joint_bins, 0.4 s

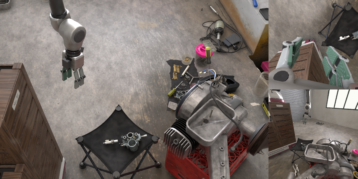R joints 34 65 113 9 14 -5, 553 -350 573, -16 15 -98, -61 -79 -3, 64. Camera -320 -636 1564, 63 1 -77, 0 -100 -1

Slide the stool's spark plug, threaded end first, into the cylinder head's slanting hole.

168 156 106 136 125 136 146
